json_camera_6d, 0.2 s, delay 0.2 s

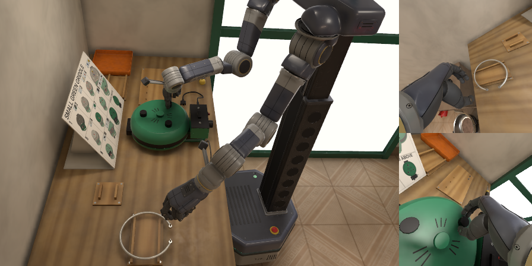R -134 -129 1519, -8 72 69, -5 -70 72, 31, tips 15 24 124, 24 70 125, 6 70 125, -10 40 66, -21 39 59. L -56 228 1035, -8 72 69, 94 -17 28, 42, tips 15 -18 124, 23 -75 126, 6 -75 125, -10 -40 66, -21 -39 60. Base. Camera 1092, 8 -72 -69
{"right": {"position": [-0.134, -0.129, 1.519], "rotation": [-0.995, -0.024, -0.093, -0.051, -0.696, 0.716], "gripper": 0.031, "thumb": [0.015, 0.024, 0.124], "index": [0.024, 0.070, 0.125], "middle": [0.006, 0.070, 0.125], "ring": [-0.010, 0.040, 0.066], "little": [-0.021, 0.039, 0.059]}, "left": {"position": [-0.056, 0.228, 1.035], "rotation": [-0.322, -0.676, 0.663, 0.943, -0.171, 0.284], "gripper": 0.042, "thumb": [0.015, -0.018, 0.124], "index": [0.023, -0.075, 0.126], "middle": [0.006, -0.075, 0.125], "ring": [-0.010, -0.040, 0.066], "little": [-0.021, -0.039, 0.060]}, "base": [0.000, 0.000, 0.000]}

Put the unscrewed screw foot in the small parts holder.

{"right": {"position": [-0.134, -0.129, 1.519], "rotation": [-0.995, -0.015, -0.099, -0.061, -0.697, 0.714], "gripper": 0.021, "thumb": [0.015, 0.028, 0.124], "index": [0.024, 0.065, 0.125], "middle": [0.006, 0.064, 0.125], "ring": [-0.010, 0.040, 0.066], "little": [-0.021, 0.039, 0.059]}, "left": {"position": [-0.056, 0.228, 1.035], "rotation": [-0.322, -0.676, 0.663, 0.943, -0.171, 0.284], "gripper": 0.042, "thumb": [0.015, -0.018, 0.124], "index": [0.023, -0.076, 0.126], "middle": [0.006, -0.075, 0.125], "ring": [-0.010, -0.040, 0.066], "little": [-0.021, -0.039, 0.059]}, "base": [0.000, 0.000, 0.000]}
